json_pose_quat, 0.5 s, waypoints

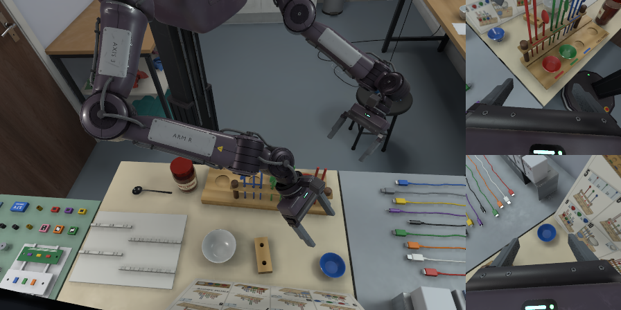R 582 -302 172, 65 -5 -76, -8 -100 0, 90. L 542 -8 157, -24 -66 -71, -94 34 0, 110. Base. Camera 623 -640 831, -41 49 -77, 82 57 -9
{"right": {"position": [0.582, -0.302, 0.172], "rotation": [0.013, 0.937, -0.036, 0.348], "gripper": 0.090}, "left": {"position": [0.542, -0.008, 0.157], "rotation": [0.313, 0.531, -0.757, 0.218], "gripper": 0.110}, "base": [0.000, 0.000, 0.000]}

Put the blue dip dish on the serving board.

{"right": {"position": [0.619, -0.314, 0.060], "rotation": [0.009, 0.934, -0.019, 0.358]}}
